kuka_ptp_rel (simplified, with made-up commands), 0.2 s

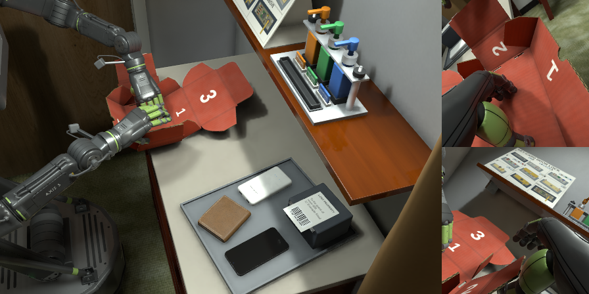R joints -14 37 -12 125 28 -16 4, 437 -159 936, 63 35 -69, 62 32 72, 71, tips 14 3 124, 21 89 126, 4 89 125, -12 90 122, -28 92 108. L joints 42 31 -63 95 67 -57 -28, 432 35 817, 0 0 -100, -23 97 0, 75, tips 15 -2 125, 21 -94 125, 4 -91 125, -12 -95 122, -28 -95 106. Torso joints 465. Base. Camera 351 -1050 1781, 21 66 -72, 96 -29 1

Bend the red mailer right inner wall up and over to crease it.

R: PTP_REL {A1 3.84, A2 -8.60, A3 -2.69, A4 2.89, A5 -5.77, A6 -11.02, A7 -0.58}
R: GRIP(68.1)
L: GRIP(78.6)
